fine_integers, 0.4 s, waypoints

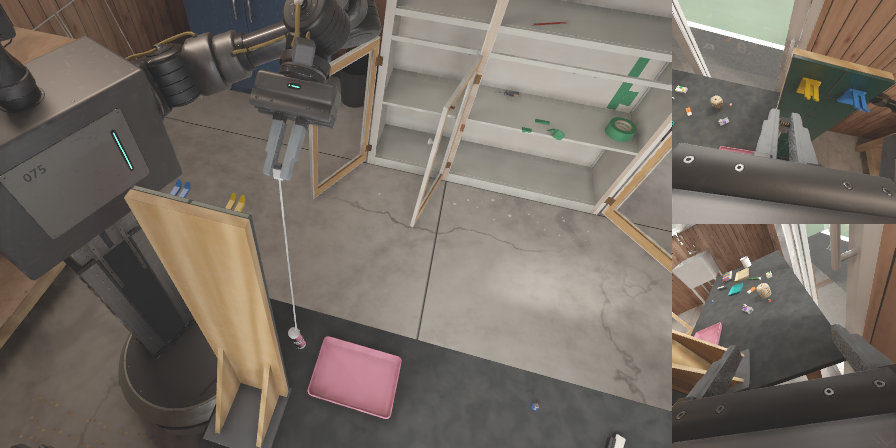R 405 -391 273, 89 28 -36, 26 -96 -11, 110. L 490 132 746, 29 -76 -58, -93 -36 0, 13. Base. Camera 791 -145 1171, -35 48 -81, 79 61 3
40506,-39143,27332,-24035,-2255,-16164,11000,49049,13179,74633,19827,-13544,10255,1305,0,0,0

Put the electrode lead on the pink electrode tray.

40498,-39138,27346,-24035,-2256,-16165,11000,63766,21132,72341,19346,-14050,10055,862,-5,0,6
